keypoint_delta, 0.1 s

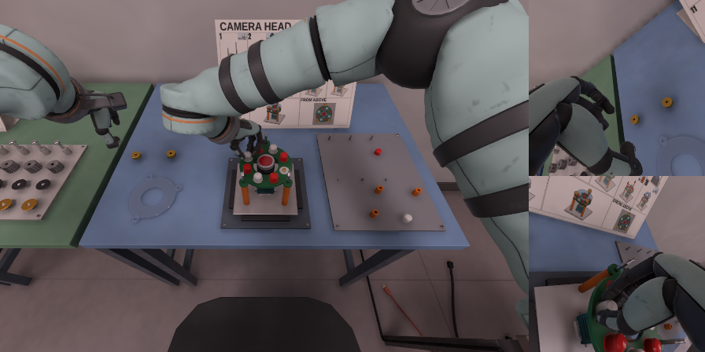R -38 384 335, 2 100 -2, 77 0 63, 10, tips 13 25 105, 20 47 105, 5 49 105. L -283 305 315, 1 100 0, 35 0 -94, 25, tips 13 -13 91, 13 -66 91, 5 -36 63. Base. Head 0 48. Camera 508, 0 82 58, 100 0 0

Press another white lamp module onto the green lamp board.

R500502500508501507492501494t501511497i499496498m500493497 L500500500501500496498500504t500500500i500500500m500500500 B500500500 E500500
